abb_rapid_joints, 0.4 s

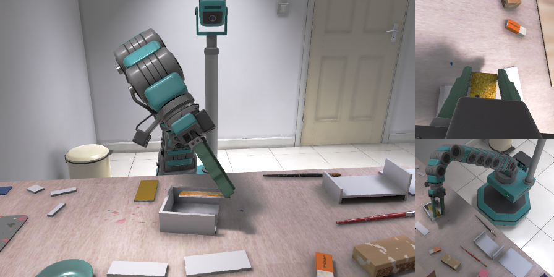R joints -10 17 9 0 23 34 -82, 781 103 831, 40 50 -76, 91 -19 36, 39. Torso joints 199. Camera 1265 32 1098, -94 7 -34, 8 100 -1
MoveAbsJ [-9.9,16.9,8.8,0.3,22.6,34.1,-81.7], vmax, fine, tool0;
g_MoveTo 39.0;
Set_torso [198.7];

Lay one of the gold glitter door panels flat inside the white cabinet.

MoveAbsJ [-9.9,17.1,8.9,0.5,22.7,34.0,-81.7], vmax, fine, tool0;
g_MoveTo 36.0;
